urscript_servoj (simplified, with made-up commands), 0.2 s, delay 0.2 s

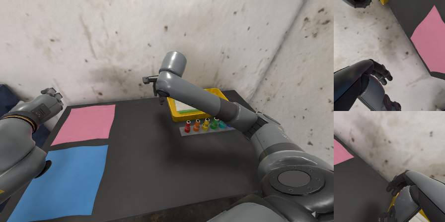R joints 39 52 -29 121 40 -94 58, 590 -188 950, 2 4 -100, 99 -11 2, 51, tips 16 13 124, 27 81 124, 6 81 125, -16 81 121. L joints 22 68 -31 135 -2 -59 -8, 593 232 1031, 81 54 -23, -56 83 -1, 53, tips 17 -12 124, 27 -81 125, 6 -81 124, -16 -81 121. Torso joints 551. Base. Camera 127 -32 1312, 68 -28 -68, -38 -92 0
right: servoj([0.6887, 0.9109, -0.4986, 2.1135, 0.7007, -1.6364, 1.0190])
right: rq_move(119)
right: set_thumb([0.016, 0.013, 0.124])
right: set_index([0.027, 0.081, 0.124])
right: set_middle([0.006, 0.081, 0.125])
right: set_ring([-0.016, 0.081, 0.121])
left: servoj([0.3921, 1.1870, -0.5353, 2.3585, -0.0296, -1.0288, -0.1331])
left: rq_move(115)
left: set_thumb([0.017, -0.012, 0.124])
left: set_index([0.027, -0.081, 0.125])
left: set_middle([0.006, -0.081, 0.124])
left: set_ring([-0.016, -0.081, 0.121])
set_torso([0.551])
set_base([0.000, 0.000, 0.0000])

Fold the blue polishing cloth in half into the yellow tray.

right: servoj([0.6889, 0.9108, -0.4992, 2.1144, 0.6999, -1.6369, 1.0196])
right: rq_move(118)
right: set_thumb([0.016, 0.013, 0.123])
right: set_middle([0.006, 0.081, 0.124])
left: servoj([0.3420, 1.1775, -0.2546, 2.4212, 0.3576, -1.5387, -0.1279])
left: set_thumb([0.017, -0.011, 0.124])
set_base([0.000, 0.000, -0.0002])
